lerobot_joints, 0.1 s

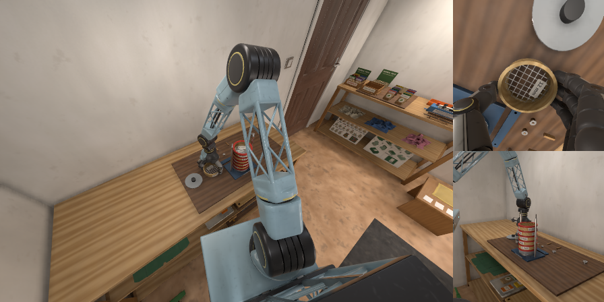R joints 5 41 19 117 -30 26 -7, 621 101 46, 0 0 -100, 73 69 -1, 107, tips 0 -68 176, 30 56 178, 0 63 178, -30 55 178. Torso joints 514. Head -17 48. Camera 16 180 884, 64 -20 -74, -29 -96 0
{"j1.pos": 5.1, "j2.pos": 41.4, "j3.pos": 18.7, "j4.pos": 117.5, "j5.pos": -29.5, "j6.pos": 25.9, "j7.pos": -7.3, "grip.pos": 70, "thumb_x.pos": 0.0, "thumb_y.pos": -67.6, "thumb_z.pos": 175.9, "index_x.pos": 30.3, "index_y.pos": 55.7, "index_z.pos": 177.8, "middle_x.pos": 0.0, "middle_y.pos": 62.9, "middle_z.pos": 178.2, "ring_x.pos": -30.3, "ring_y.pos": 55.0, "ring_z.pos": 178.0, "t1.pos": 514.1, "pan.pos": -17.0, "tilt.pos": 48.0}

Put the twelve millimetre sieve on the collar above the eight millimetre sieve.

{"j1.pos": 5.3, "j2.pos": 40.9, "j3.pos": 19.0, "j4.pos": 117.5, "j5.pos": -29.3, "j6.pos": 26.3, "j7.pos": -7.5, "grip.pos": 61, "thumb_x.pos": 0.0, "thumb_y.pos": -57.7, "thumb_z.pos": 176.8, "index_x.pos": 30.3, "index_y.pos": 48.2, "index_z.pos": 177.8, "middle_x.pos": 0.0, "middle_y.pos": 54.9, "middle_z.pos": 178.2, "ring_x.pos": -30.3, "ring_y.pos": 50.5, "ring_z.pos": 177.9, "t1.pos": 514.3, "pan.pos": -17.1, "tilt.pos": 48.0}
